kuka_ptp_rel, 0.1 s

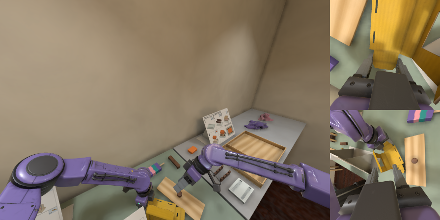R joints 107 47 71 108 -35 -63 7, 464 -50 1088, -8 60 -80, 81 -42 -40, 44. L joints 107 26 47 101 -63 -59 -21, 475 111 901, 1 -4 -100, -98 21 -2, 65. Torso joints 833. Base. Camera 143 3 1585, 92 3 -39, 4 -100 0

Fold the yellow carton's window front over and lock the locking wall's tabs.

R: PTP_REL {A1 -1.46, A2 0.39, A3 2.02, A4 -2.13, A5 3.87, A6 -0.65, A7 -1.06}
L: PTP_REL {A1 -0.05, A2 1.85, A3 1.94, A4 -0.67, A5 1.70, A6 1.67, A7 -0.17}
L: GRIP(60.3)
